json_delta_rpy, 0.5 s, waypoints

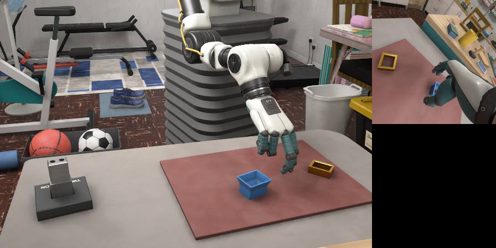R 610 -260 80, 0 0 -100, 100 -4 0, 73, tips 15 3 124, 23 90 126, 6 91 125, -10 40 66, -21 39 60. Base. Camera 1145 -783 487, -80 45 -41, 49 87 0

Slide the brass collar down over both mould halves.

{"arm": {"position": {"x": 18.9, "y": 142.5, "z": -17.1}, "rotation": {"roll": 0.3, "pitch": 0.0, "yaw": 28.7}, "grip": 0.75, "thumb": {"thumb_x": -0.2, "thumb_y": 0.2, "thumb_z": -0.3}, "index": {"index_x": -0.2, "index_y": -0.1, "index_z": -0.2}, "middle": {"middle_x": 0.0, "middle_y": -0.2, "middle_z": 0.0}, "little": {"little_x": 0.3, "little_y": 0.0, "little_z": 0.1}}, "base": {"forward": 0.0, "left": -0.2, "turn_left": 0.0}}
